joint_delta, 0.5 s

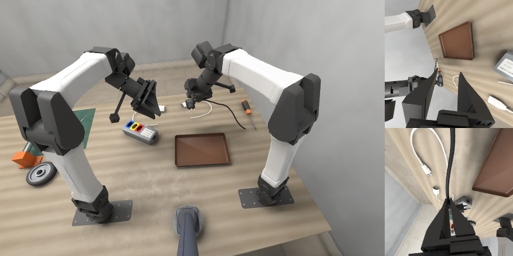R joints 30 14 79 61 76 -71, 430 -84 176, 24 43 -87, -92 -17 -34, 7. L joints 16 17 78 81 41 -11, 330 94 203, -16 -74 -65, 42 55 -73, 48. Camera -85 -7 639, 62 -6 -79, -9 -100 0

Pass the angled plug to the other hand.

R583387619460500382493 L524476510501424478497
